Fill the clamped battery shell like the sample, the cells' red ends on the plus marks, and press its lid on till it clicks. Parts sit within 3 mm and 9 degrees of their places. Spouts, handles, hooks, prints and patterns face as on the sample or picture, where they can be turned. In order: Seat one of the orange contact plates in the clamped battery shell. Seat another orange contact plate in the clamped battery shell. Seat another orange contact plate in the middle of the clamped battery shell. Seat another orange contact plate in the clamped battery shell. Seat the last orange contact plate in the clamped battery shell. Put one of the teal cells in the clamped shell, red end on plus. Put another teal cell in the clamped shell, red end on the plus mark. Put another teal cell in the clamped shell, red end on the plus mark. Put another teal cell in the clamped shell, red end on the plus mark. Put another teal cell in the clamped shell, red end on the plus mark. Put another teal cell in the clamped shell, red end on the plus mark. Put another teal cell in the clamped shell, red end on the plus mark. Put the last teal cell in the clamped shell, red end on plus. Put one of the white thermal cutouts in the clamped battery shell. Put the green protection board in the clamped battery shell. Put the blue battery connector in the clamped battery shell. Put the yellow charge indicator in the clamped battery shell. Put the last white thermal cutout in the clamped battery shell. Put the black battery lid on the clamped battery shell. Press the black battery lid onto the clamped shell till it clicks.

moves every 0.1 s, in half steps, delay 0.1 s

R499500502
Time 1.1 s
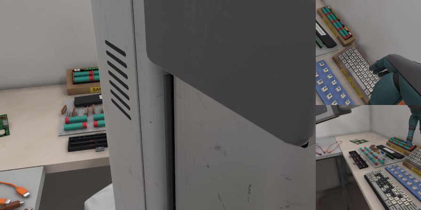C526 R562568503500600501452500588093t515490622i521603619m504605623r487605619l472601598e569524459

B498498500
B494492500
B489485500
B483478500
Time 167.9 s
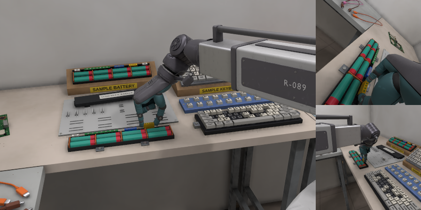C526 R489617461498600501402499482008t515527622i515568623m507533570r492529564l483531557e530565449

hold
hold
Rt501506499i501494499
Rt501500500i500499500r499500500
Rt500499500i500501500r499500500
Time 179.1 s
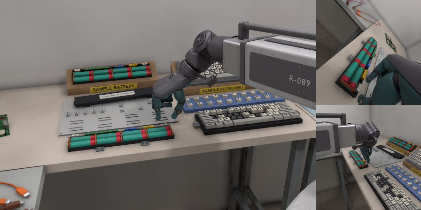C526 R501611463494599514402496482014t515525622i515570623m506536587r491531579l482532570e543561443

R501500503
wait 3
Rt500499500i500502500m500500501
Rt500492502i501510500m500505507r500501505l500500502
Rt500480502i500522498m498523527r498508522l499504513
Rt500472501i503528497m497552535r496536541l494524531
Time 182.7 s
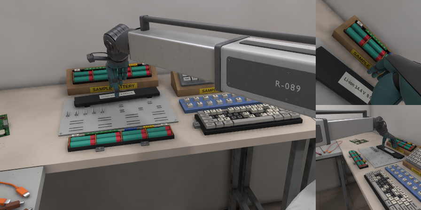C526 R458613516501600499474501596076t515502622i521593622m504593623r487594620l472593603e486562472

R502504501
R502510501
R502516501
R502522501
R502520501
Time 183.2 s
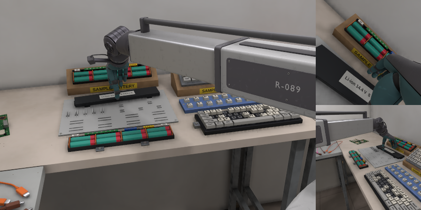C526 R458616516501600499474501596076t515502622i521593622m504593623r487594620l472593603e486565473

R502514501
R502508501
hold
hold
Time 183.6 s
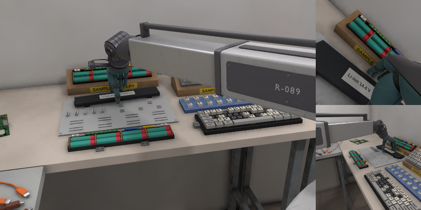C526 R458618516501600499474501596076t515502622i521593622m504593623r487594620l472593603e486567473

Rt500503500i500497501m500496500r500497500l500497501
Rt500507500i500493501m500493500r500494500l500494502
Rt500510500i500490501m500490500r500491500l501492503
Rt500510500i500489500m500489500r500489500l501493502
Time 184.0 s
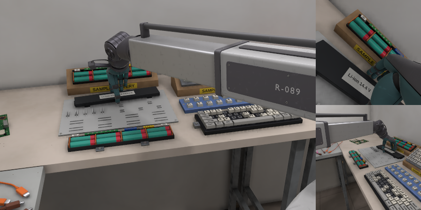C526 R458618516501600499474501596063t515508622i521586623m504587623r487588620l472588605e486567473

Rt500508500i500496500m500495500r500496500l500494502
Rt500502500i500501500m500496500r500496500l500498501
Rt500503499i500498500m500499499r500495500l500496501
Rt501511498i500492500m500495499r500495500
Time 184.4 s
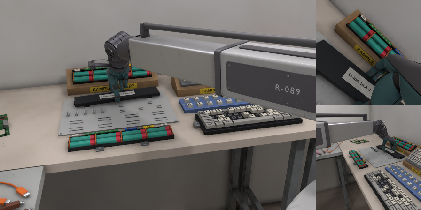C526 R458618516501600499474501596056t515511622i521583623m504582623r487582620l472582606e486567473

Rt501519497i500488500m500494499r500497500
hold
R502490501t500522496i500486499m500490499r500497499l500497501
R501476503l500495501
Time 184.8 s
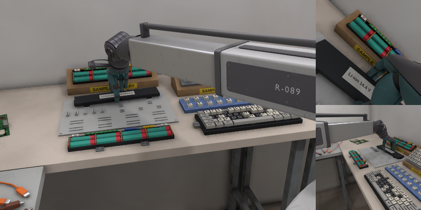C526 R458617516501600499474501596053t516512622i521581623m504581623r487581619l472578607e486566473

R502466497
R503466488
R507472468500502500500
R509482443
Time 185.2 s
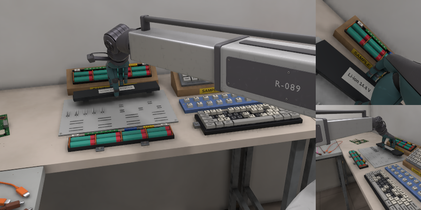C526 R459611513501600499474501597053t516512623i521580623m504580623r487580619l472575608e486560469

R514490421500502500500
R517496406499504502500t499521496i499488499m500492499
R517498398499504502500
R515500397500504500500t499519496i500489499r501498500
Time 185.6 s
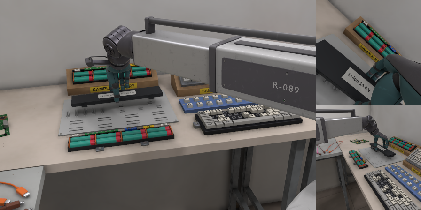C526 R462610494500600500476500597053t515512623i521580623m504580623r487580619l472575608e490559451

R515500397500504500500t499518496i500490499
R517500398498504499500t499516497m501493499
R516500400498504499500t499515497i500491500r500498500
R516504400t499513498m501493499
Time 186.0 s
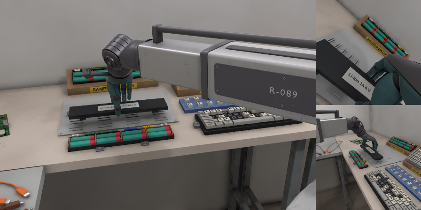C526 R466610469500600500480500598053t515512623i521581623m504581623r488581619l472575608e494559430

R515508405500504500500t499512498i500492500m500494499r500499500
R514512418t499513498
R511512440t499517497i500490500m500493499r500498500
R506510466t499518496i500489499m500492498
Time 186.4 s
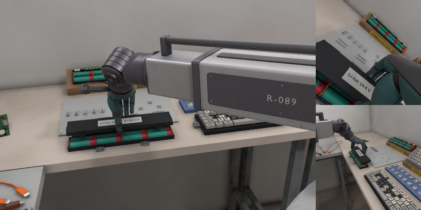C526 R468612454500600501481499598053t515512623i521581623m504581623r488581619l472575608e498561413

R502506487t500518496
R501504498t500521495i499488499m500491498r500497500
Rt500519496
Rt500518497i499489500m500492499
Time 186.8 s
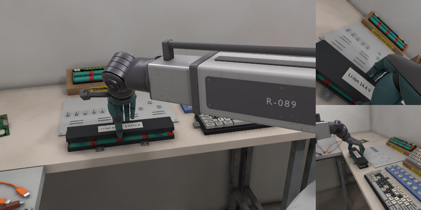C526 R468613451500600500481499598053t515513622i521581623m504581623r487581619l472575608e498562412

Rt500517497
R499500504494500498500t500516497i500490500
R498504506485498497500t501520496i500488499m501491499
R500508507483498496500t501522495i500487499m501491498
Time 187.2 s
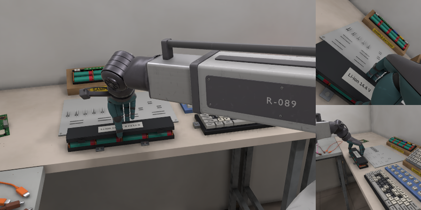C526 R468614452501600496481505598053t515513623i521581623m504581623r487581619l472575608e498561414

R501510506488498497500
R499510504494500498500t500522495
R501506503t500521495
R500502500
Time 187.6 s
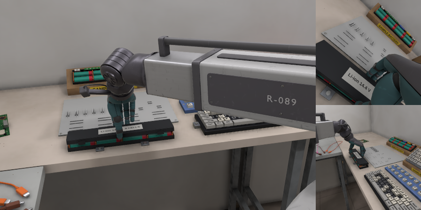C526 R468616452503599490481510598053t515513622i521581623m504581623r487581619l472575608e497562417

R501502498
R502502497502500501500
R502504497506500502500
R501504498511500502500
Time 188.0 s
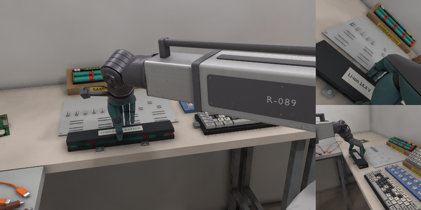C526 R468616451502600493481507598053t515513622i521581623m504581623r487581619l472575608e497563415

R500506500511500502500
R502506501509500501500
R502502501
hold
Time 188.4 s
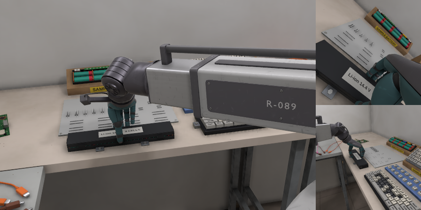C526 R468617451501600498481502598053t515513622i521581623m504581623r487581619l472575608e498565412

hold
Rt500516497i500490499m500493499r500498500
Rt500505500i500497500m500498500r500499500
Rt500499500i500501500m500501500r500501500
Rl500501500
Ri500501500m500501500r500501500l500502500
Rt500499500m500501500r500501500
Rt500497500i500503500m500503500r500503500l500504499
Rt500493499i500507499m500506499r500507500l500508498
Rt500491499i500510499m500509500r500509500l500514496
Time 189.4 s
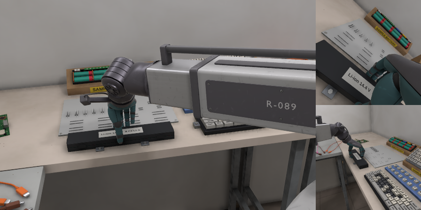C526 R468617451501600498481502598063t515508623i521586623m504586623r487585620l472580607e498565412

Rr500508500l500511497
Rt500497500i500504500l500509497
Rm500502500
R501498503
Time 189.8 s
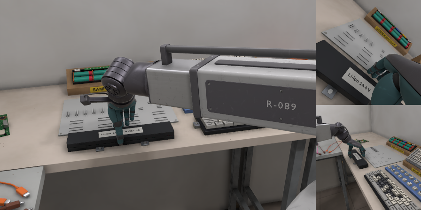C526 R468617451501600498481502598076t515502622i521593622m504593623r487593620l472592603e498565412

R501488503
R502478501
R502478489496500499500
R502482475491500499500
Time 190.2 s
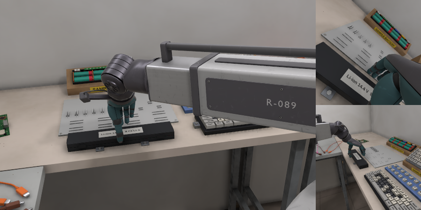C526 R468614451501600498481502598076t515502622i521593622m504593623r487593620l472593603e498561412

R505486460485500497500
R505492453481500497500
R503500463485500497500
R501504481491500499500
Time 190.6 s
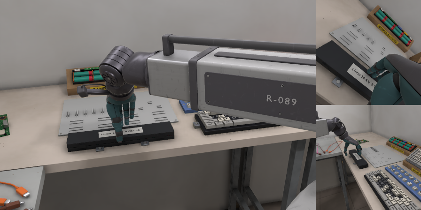C526 R469612441503599487481514597076t515502622i521593622m504593623r487593620l472593603e498558409

R502508494
R502512501
R501514503
R502518501
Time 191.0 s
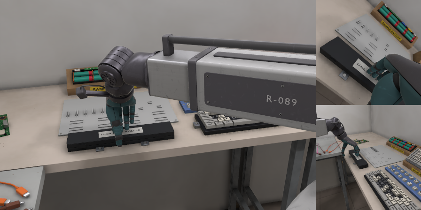C526 R469613440503599486481514597076t515502622i521593622m504593622r487593620l472593603e498559409

R502520501
R502522501
R500524500
R500526500
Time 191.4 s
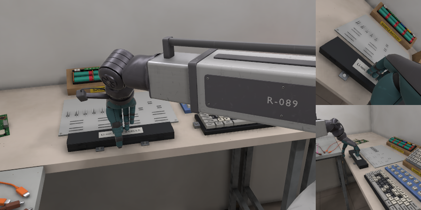C526 R469614440503599488481512597076t515502622i521593622m504592621r487593620l472593603e498560408

R500526500m499502502
Rm500503503
hold
Rm500504504
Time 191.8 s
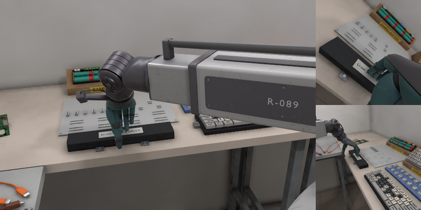C526 R469614441503599490481511598075t515502622i521593622m504591621r487593620l472593603e498560407

R503522499m500505504
R503506499
R501490498m500506503
R502484501
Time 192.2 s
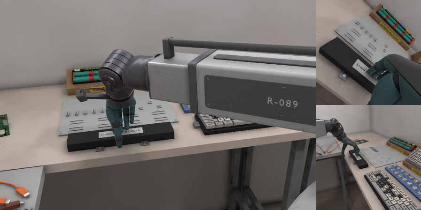C526 R469613440503599488481513597077t515502622i521593622m504594625r487593620l472593603e498559408

R502480501t500497500i500503499m500505499r500504500l500503499
R503472499t500494500i500506499m500505498r500507500l500505498
R503460492t500490500i500509498m500507498r500510500l500507496
R504436479t500491500i500508498m500507499l500506497
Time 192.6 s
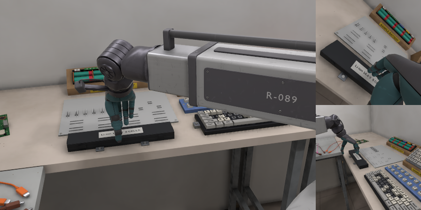C526 R470607439503599485481515597088t515496622i521598621m504601624r487600620l472597601e498553408

R506414466
R509408461r500503500
R508418462
R505444474
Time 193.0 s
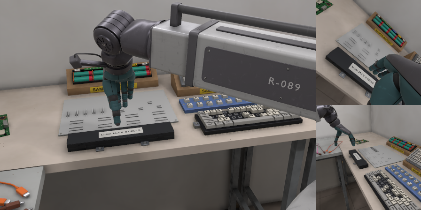C526 R471588431503599485481515597093t515490622i521603619m504605623r487606620l472601599e500538401

R503470488
R502488497
hold
hold
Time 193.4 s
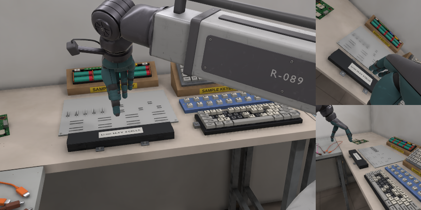C526 R472584429503599485481515597093t515490622i521603619m504605623r487606619l472601599e501535399

hold
hold
hold
R501502503
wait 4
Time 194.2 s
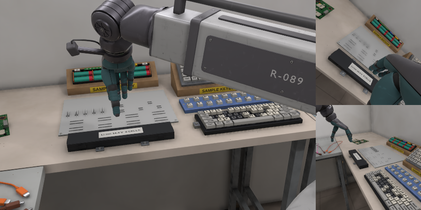C526 R471585429503599485481515597093t515490622i521603619m504605623r487606619l472601599e501535399

hold
hold
hold
hold
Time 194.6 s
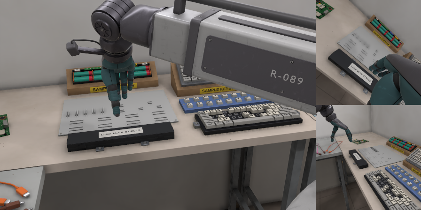C526 R471585429503599485481515597093t515490622i521603619m504605623r487606619l472601599e501535399

hold
hold
hold
hold
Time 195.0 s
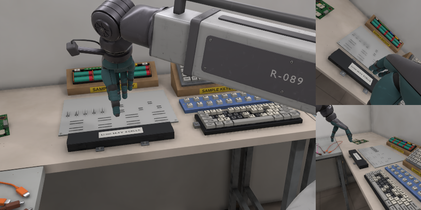C526 R471585429503599485481515597093t515490622i521603619m504605623r487606619l472601599e501535399

done
